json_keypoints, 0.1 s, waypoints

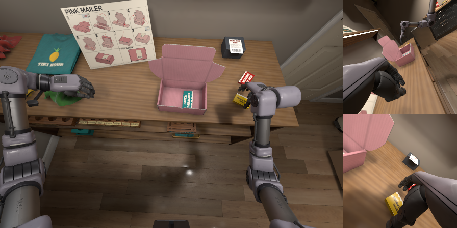R 534 -368 939, -1 0 -100, 100 -4 -1, 86, tips 15 -4 125, 25 97 126, 5 97 126, -15 98 122, -38 94 107. L 511 378 999, 7 -25 -97, -26 93 -26, 5, tips 15 -37 124, 21 -57 126, 5 -57 126, -12 -58 122, -30 -58 110. Base. Head 0 69. Camera 216 0 1526, 36 0 -93, 0 -100 0
{"right": {"points": [534.8, -368.1, 1059.4, 481.3, -366.1, 939.7, 587.0, -369.9, 939.1], "thumb": [14.8, -3.6, 124.6], "index": [25.1, 97.0, 125.6], "middle": [5.0, 97.4, 125.5], "ring": [-15.3, 97.5, 121.7], "little": [-38.1, 94.5, 107.0]}, "left": {"points": [503.2, 408.1, 1115.1, 508.2, 389.7, 995.9, 514.7, 366.4, 1002.4], "thumb": [14.8, -36.9, 124.4], "index": [21.3, -56.5, 125.5], "middle": [5.0, -57.4, 125.7], "ring": [-11.7, -57.9, 122.0], "little": [-30.4, -58.4, 109.6]}, "base": [0.0, 0.0, 0.000], "head": [0.001, 1.199]}

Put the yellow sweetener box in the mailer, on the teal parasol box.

{"right": {"points": [547.5, -384.0, 1049.8, 497.3, -366.4, 930.0, 596.6, -401.8, 929.5], "thumb": [15.0, -3.1, 124.5], "index": [25.4, 97.5, 125.6], "middle": [5.0, 96.6, 125.5], "ring": [-15.4, 97.0, 121.6], "little": [-38.0, 95.7, 106.8]}, "left": {"points": [503.8, 407.4, 1115.4, 508.3, 389.7, 996.1, 514.5, 366.2, 1002.5], "thumb": [15.3, -37.8, 123.6], "index": [21.2, -56.0, 125.1], "middle": [5.0, -56.9, 125.4], "ring": [-12.2, -57.8, 122.0], "little": [-30.5, -58.4, 109.7]}, "base": [-0.2, -0.2, 0.000], "head": [-0.008, 1.196]}
